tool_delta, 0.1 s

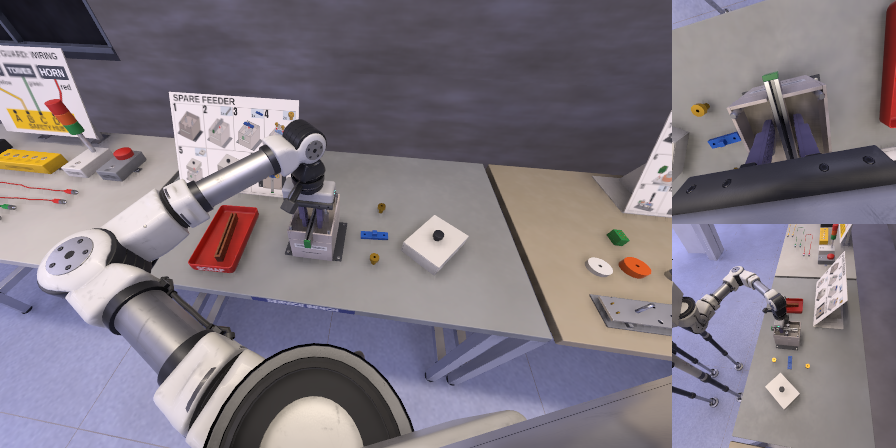R -59 473 420, 0 100 0, -99 0 15, 28. Base. Camera 582, 0 75 66, 100 0 0

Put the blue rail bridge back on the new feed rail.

R500500493500500500500 B500500500
